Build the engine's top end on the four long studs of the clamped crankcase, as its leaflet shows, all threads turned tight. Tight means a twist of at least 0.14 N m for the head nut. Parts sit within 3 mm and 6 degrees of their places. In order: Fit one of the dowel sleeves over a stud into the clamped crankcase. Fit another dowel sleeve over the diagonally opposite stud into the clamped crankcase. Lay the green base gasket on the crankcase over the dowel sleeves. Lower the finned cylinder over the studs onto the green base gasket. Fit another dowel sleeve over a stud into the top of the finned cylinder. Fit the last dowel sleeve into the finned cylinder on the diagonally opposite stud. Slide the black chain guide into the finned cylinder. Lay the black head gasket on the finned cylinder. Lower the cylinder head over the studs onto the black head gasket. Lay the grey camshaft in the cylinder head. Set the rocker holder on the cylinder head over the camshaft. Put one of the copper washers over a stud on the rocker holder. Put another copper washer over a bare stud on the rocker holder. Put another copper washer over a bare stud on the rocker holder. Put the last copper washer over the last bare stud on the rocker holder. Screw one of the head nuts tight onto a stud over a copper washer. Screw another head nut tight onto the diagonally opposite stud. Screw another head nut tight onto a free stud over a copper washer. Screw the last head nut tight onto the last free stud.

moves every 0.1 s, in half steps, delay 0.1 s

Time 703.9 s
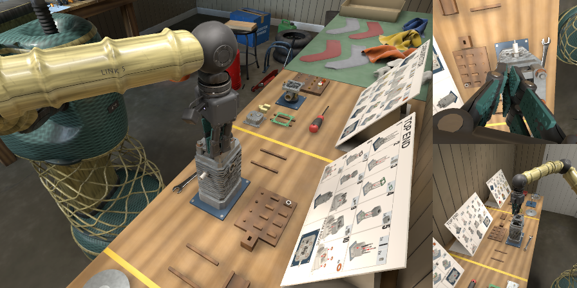C541 R494605370500600500458500591006e383545323

R500498502500606502500
R500498502500606502500e496464524
R500498502500606502500
R500498502500606500500e495464526
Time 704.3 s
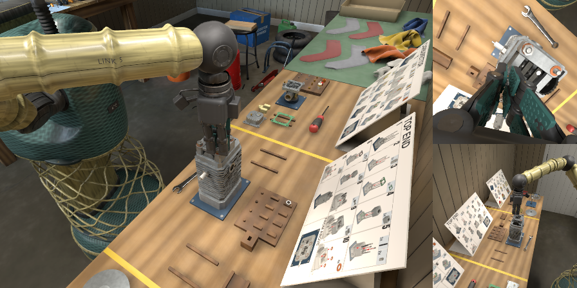C541 R494605370500600500537500593006e382537328

R500498502500606500500
R500498502500608500500e497458534
R500498502500610500500e498458536
R500498502500610502500e500454542
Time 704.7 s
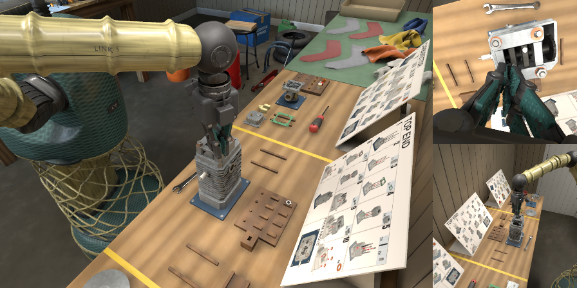C541 R494605370500600500593500536006e381528334

R500498502500610502500e501452546
R500498502500608500500e501452548
R500498502498600500500e501454550
R500498502498566502500
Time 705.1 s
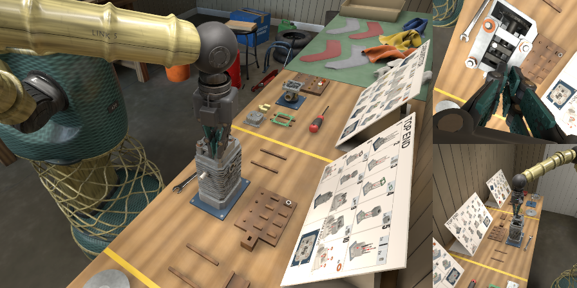C541 R494605370500600501590500456006e380518344

hold
R500498502500504500500
hold
R500498502500500500515
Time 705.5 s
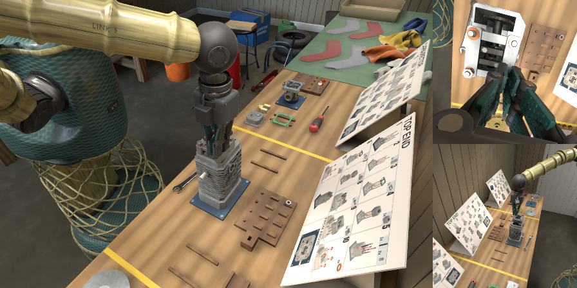C541 R494605370500600500579500439006e381514348

R500498502500498500500
R500498502500494500500
R500500500500464500500
R500500500500424500500e500538460
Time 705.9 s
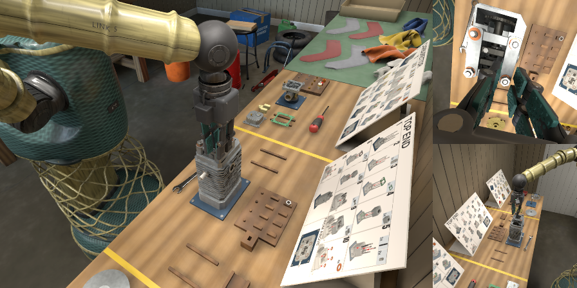C541 R494604370500600500582500443021e381514348

R500500500500400500500
R500502498500392500500e501550448
R500500502500390500500e505552450
R500500502500390500500
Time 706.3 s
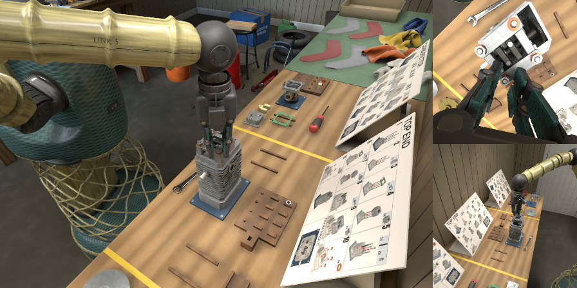C541 R494605370500600500599500515021e381523339

R500500500500392500500e506546464
R500500502500392500500
R502500502500392500500e507542469
R500500502500394502500
